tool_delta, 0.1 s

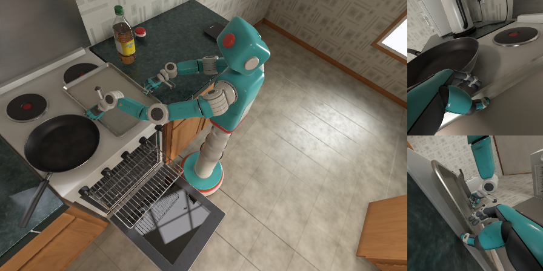R -142 791 675, -51 79 -33, -49 -59 -64, 20, tips 10 16 82, 15 46 83, 4 46 83, -6 26 44, -14 25 40. L -364 788 518, -45 83 34, 61 1 79, 20, tips 10 -16 82, 15 -46 83, 4 -46 83, -7 -26 44, -14 -26 40. Camera 1726, 15 86 49, 98 -18 0

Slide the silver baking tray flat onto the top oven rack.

R501498507500500500496t500502500i500498500m500499500r500500500l500500500 L497499506500500500489t500495499i500503499m500502499r500499499l500500500
